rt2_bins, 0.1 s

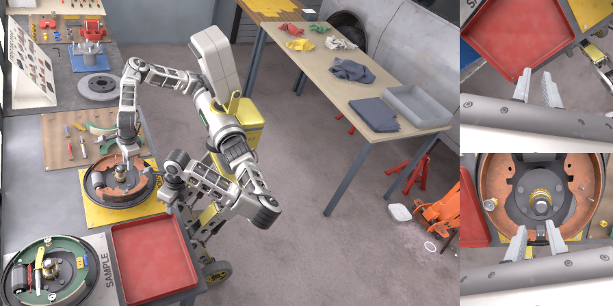R 415 53 160, 0 0 -100, 20 -98 0, 32. L 329 342 234, 0 1 -100, -76 -65 0, 19. Base. Camera 572 998 1165, -38 -62 -68, -91 36 18

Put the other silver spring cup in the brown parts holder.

0 133 145 123 128 128 102 181 128 128 128 128 128 128 211 128 128 128
